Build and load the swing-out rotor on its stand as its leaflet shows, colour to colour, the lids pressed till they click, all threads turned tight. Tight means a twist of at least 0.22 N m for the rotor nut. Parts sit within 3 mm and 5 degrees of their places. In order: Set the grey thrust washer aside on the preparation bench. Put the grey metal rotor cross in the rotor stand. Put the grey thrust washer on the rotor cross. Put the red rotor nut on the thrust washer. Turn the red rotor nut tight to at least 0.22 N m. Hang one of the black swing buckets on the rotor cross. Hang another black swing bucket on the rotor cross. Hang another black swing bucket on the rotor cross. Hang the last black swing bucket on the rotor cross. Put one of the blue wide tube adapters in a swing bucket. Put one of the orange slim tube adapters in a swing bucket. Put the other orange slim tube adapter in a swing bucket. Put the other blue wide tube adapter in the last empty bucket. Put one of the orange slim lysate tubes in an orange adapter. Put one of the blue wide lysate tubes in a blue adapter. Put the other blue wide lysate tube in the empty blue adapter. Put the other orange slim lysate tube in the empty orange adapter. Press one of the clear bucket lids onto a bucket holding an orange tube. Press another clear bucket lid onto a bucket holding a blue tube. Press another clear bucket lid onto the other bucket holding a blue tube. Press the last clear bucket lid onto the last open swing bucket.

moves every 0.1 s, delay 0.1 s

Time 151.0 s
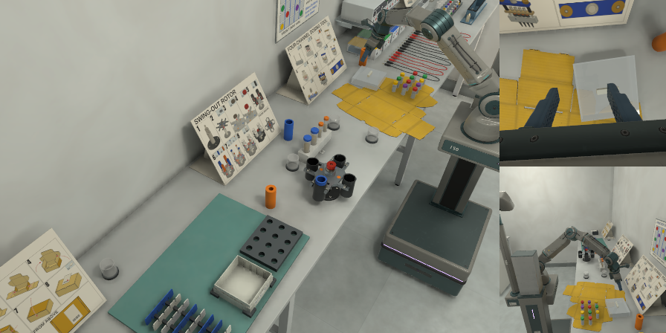C544 R637783743477596516559501581063e675696652

R520504565502513502500
R520505564502512502500
R520507563502512502500
R518509560502510501500
R514511547502508501500
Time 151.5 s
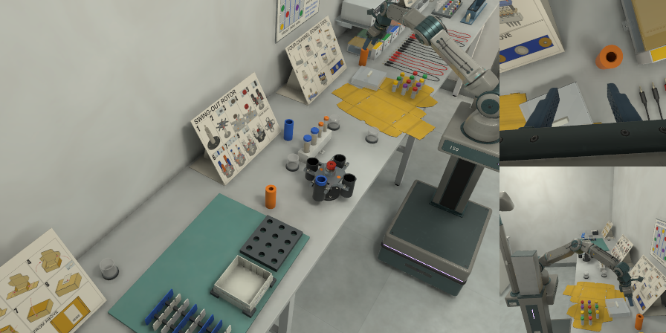C544 R647786776479595524576501565063e679714675

R509511531502505501500
R503506514
R500502504
R499500500
hold
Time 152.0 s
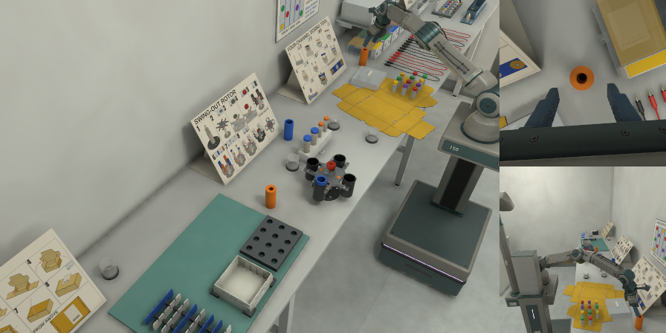C544 R651790788479594527580500561063e685726687

hold
R501499500
R500503502
R497510504
R494517506
R494521506
